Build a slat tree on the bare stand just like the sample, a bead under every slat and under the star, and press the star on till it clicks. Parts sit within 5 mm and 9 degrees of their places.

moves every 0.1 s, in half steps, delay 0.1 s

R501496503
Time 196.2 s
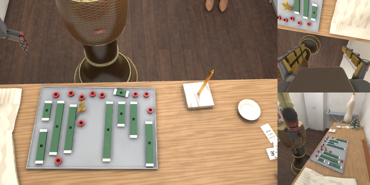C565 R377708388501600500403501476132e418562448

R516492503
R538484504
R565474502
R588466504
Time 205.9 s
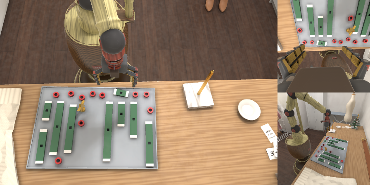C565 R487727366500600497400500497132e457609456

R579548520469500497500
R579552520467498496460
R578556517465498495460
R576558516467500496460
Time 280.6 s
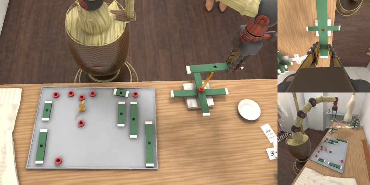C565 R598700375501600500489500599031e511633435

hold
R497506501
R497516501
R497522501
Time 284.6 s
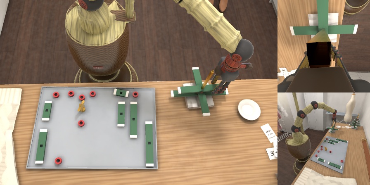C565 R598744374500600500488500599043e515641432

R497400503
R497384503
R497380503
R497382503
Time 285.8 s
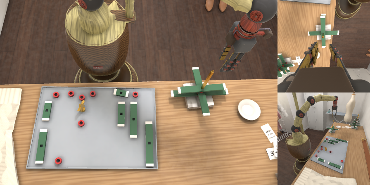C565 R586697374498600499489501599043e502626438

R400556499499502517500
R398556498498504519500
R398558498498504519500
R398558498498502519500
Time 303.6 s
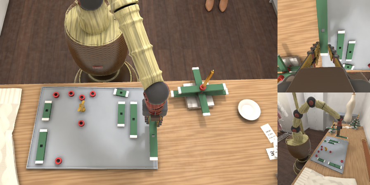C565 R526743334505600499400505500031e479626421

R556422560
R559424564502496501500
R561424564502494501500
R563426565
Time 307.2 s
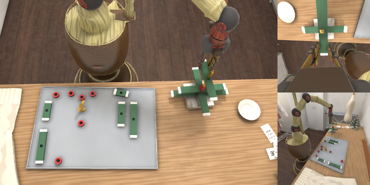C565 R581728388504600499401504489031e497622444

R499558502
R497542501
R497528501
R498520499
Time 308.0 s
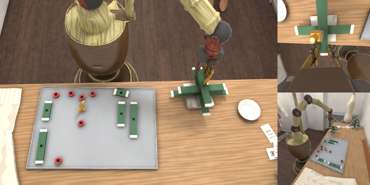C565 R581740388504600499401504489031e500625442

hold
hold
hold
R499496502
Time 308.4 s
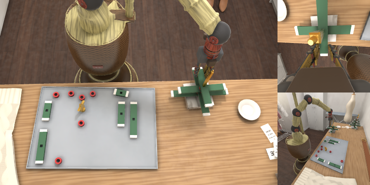C565 R581740388505600499401505488041e499625442

hold
R497486507
R496474514
R493466521
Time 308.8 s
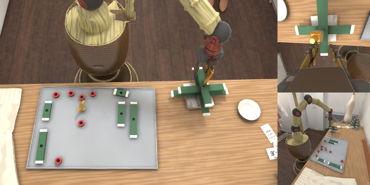C565 R581738389505600499401505488043e499624443

R484472530
R464482528
R434488515500502500500
R409492499497506501500
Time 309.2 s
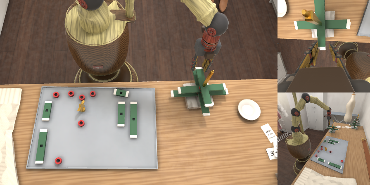C565 R574735393505600499401505489043e492619448

R393496490496512500500
R389500483491518500500
R387500483488524501500
R387502483487526505500
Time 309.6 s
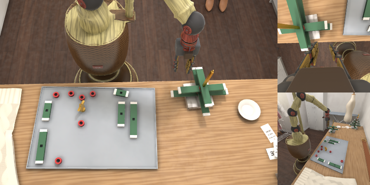C565 R552735390505600493400505501043e478613453

R386500480485528504500
R386502480485528504500
R386500480487528505500
R386500480486528507500
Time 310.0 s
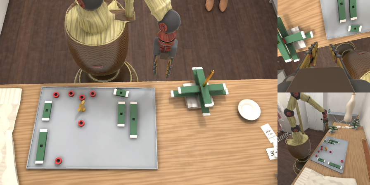C565 R528736386501598483402504520043e466610460

R384500479485530509500
R386500480485530509500
R386500480485528509500
R384502479487528510500
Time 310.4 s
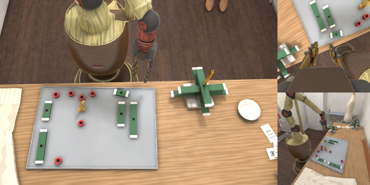C565 R505737381492596474408503539043e457609466

R384502479487530510500
R384506481487530510500
R385510482488530512500
R388516481489528510500
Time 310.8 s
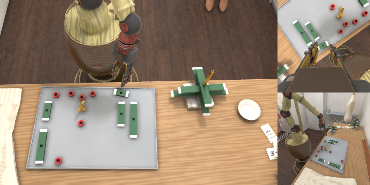C565 R481739377481593469418502557043e453610470

R390528482491524511500
R397538485491518509500
R411546489495512506500
R432546491496506505500
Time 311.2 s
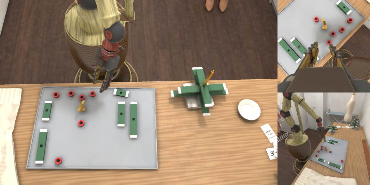C565 R460747374472591468426501568043e453612467

R454538495
R475524498
R489508500
hold
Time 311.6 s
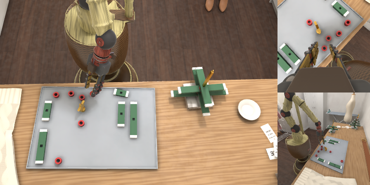C565 R454753373471590468427500568043e453614463

hold
R497516503
R496532505
R497538503
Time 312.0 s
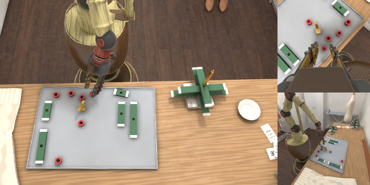C565 R454757373470590468427500568043e454615461

R499530502
R498524504
R498518504500500500500
hold
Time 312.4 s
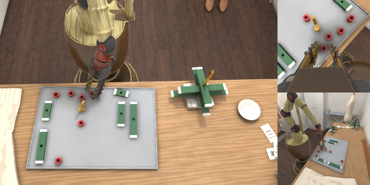C565 R454763374470590468427500568043e455618457

hold
hold
R497498501500500500460
R497498501500500500460
R499498502500500500460
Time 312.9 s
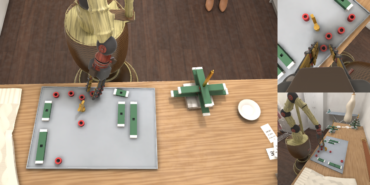C565 R454763373470590468427500568043e455618457

hold
R499496502500500500461
hold
R497498501
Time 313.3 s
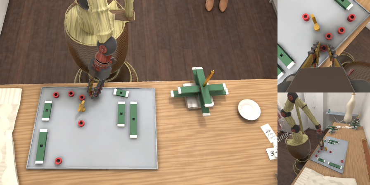C565 R454763373470590468427500568027e455618457

hold
hold
hold
hold
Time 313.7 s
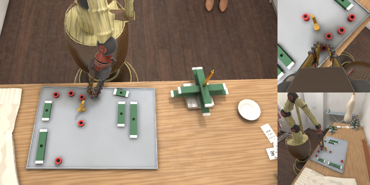C565 R454763373470590468427500568027e455618457

hold
R501476503
R507452503
R530434502
R553432504500498500500
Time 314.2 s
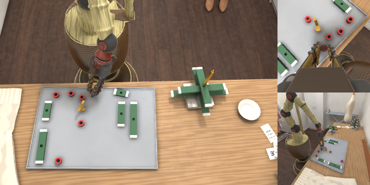C565 R457755373470590468427500568027e454615462

R578434502500494500500
R591438501500488500500
R598444500501482498500
R600448501501476498500
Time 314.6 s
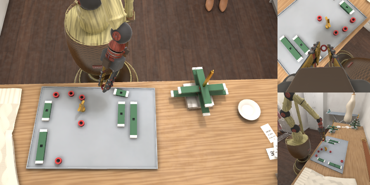C565 R475743373472589465422500562027e455612467

R602448502501474498500
R602448502501474498500
R602448502501474498500
R600448501501476498500
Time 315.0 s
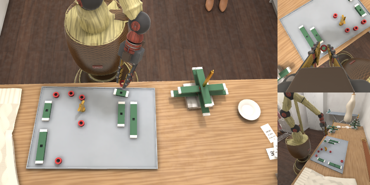C565 R496732374479589460412500547027e456611468

R600448501501476498500
R602448502501474498500
R602448502500474500500
R602446502500474500500
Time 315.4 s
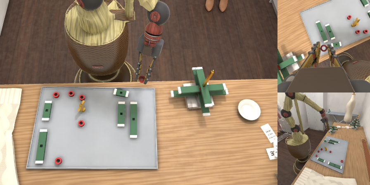C565 R517722374486589458405500531027e460610466

R602448502501474498500
R602448502501474498500
R600450501501474498500
R602450502499474497500
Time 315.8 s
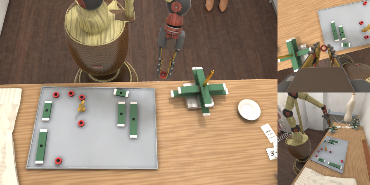C565 R539712373494590456401499513027e466610464

R601452504498474499500
R603454504500474500500
R604458503501478498500
R605460501499482497500
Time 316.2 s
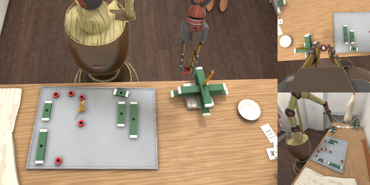C565 R561703374501590456400499495027e476611460

R596466501499488497500
R586472503499492497500
R566482503
R547490503
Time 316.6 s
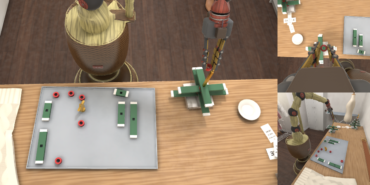C565 R580698374505590456401500489027e487614456

R522496501
Re517500490
R498494504500500500500
hold
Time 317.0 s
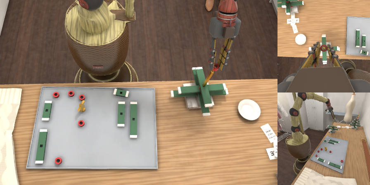C565 R583698374505590456401500489027e489615455

hold
R497506501
R497512503
R497516503
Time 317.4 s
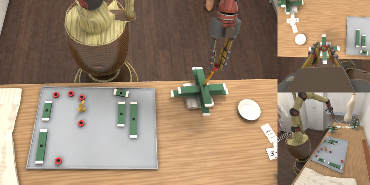C565 R583699374505590456401500489027e489615455

R498516504
R497516503
R497516501
R497516501
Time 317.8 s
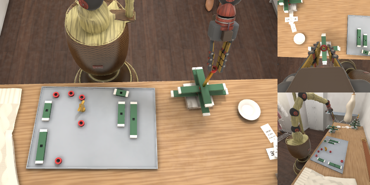C565 R583703374505590456401500489027e490616454

R497516501
R497508503
R498500504
hold
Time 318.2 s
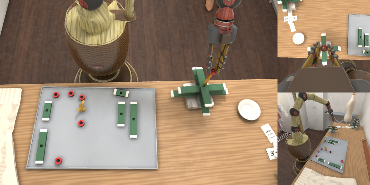C565 R583706374504590456401500489027e491616454

hold
R498510504
R498528504
R498552504
R499570502
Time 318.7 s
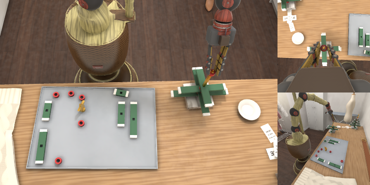C565 R583712374504589455401499489027e492617453

R499584502
R501588498
R499580497
R500560500
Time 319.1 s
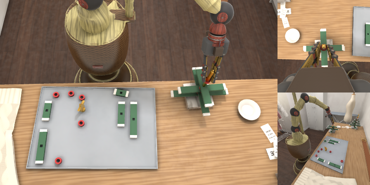C565 R583729374504590456401499490025e497622450

R500542500
R500530500
R500514500
hold
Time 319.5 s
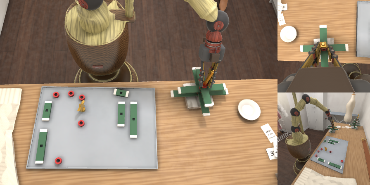C565 R583737374504590456401499489025e499624449

hold
R498496499499500497518
Re510498493
hold
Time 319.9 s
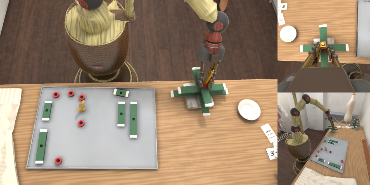C565 R583737374505590456401500489025e499624449

R500496500
hold
hold
hold
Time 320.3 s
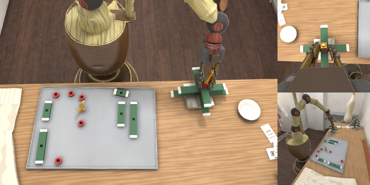C565 R583737373505590456401500489043e499623449

hold
R496494505
R497482507
R497468516
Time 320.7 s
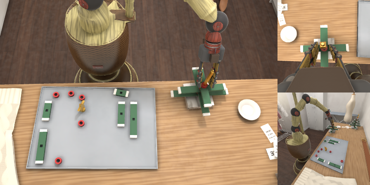C565 R583736374505590456401500489043e498623450

R494460537
R489464559
R485468563
R479472556
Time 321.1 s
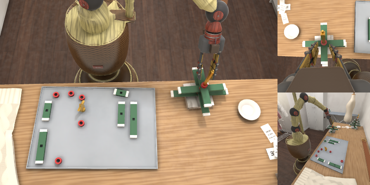C565 R581729384506589456401501489043e493619456

R467482534
R455494513502500501500
R439508484504500502500
R429520464505502502500
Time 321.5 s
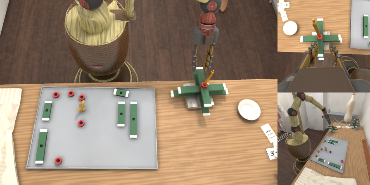C565 R573728387505590456401500489043e486615459

R420528449510502502500
R418530444514504502500
R417530441519506502500
R417530441521506503500
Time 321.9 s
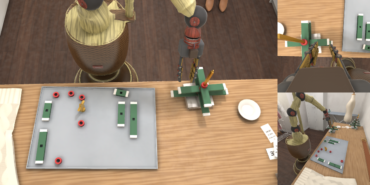C565 R556734375503594466400500492043e482615453

R415532440519506502500
R414532442519506502500
R414530442519504502500
R414530442519504502500
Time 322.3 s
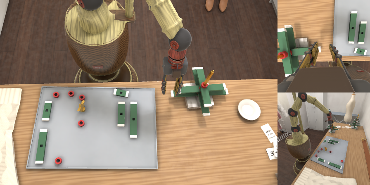C565 R539742362501598480400500495043e479617443

R414530442519506502500
R413530444519506502500
R413530446517506501500
R411528449515504500500
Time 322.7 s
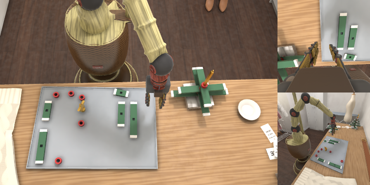C565 R521749350501600494400501499043e476621430

R416524454511504500500
R423520461505502502500
R442514474
R459508484499500502500
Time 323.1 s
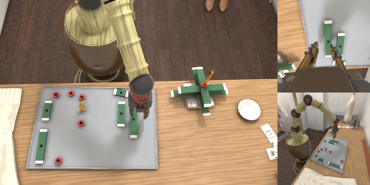C565 R506754341500600500400500501043e472625422

R478502495
hold
R497498501
hold
